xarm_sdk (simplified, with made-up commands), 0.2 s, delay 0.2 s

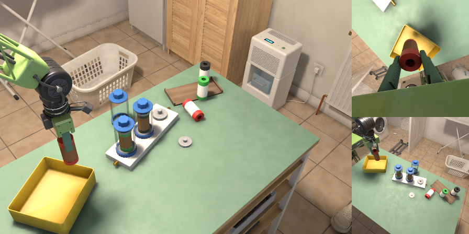R 669 -12 241, 0 0 -100, -21 -98 0, 45. Base. Camera 409 -748 1054, 50 52 -69, 74 -67 3
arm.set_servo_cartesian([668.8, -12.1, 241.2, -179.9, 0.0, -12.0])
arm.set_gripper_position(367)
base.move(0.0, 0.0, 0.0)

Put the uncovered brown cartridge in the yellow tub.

arm.set_servo_cartesian([666.7, -12.7, 166.9, -179.9, 0.0, -12.5])
arm.set_gripper_position(288)
base.move(-0.1, 0.0, 0.0)
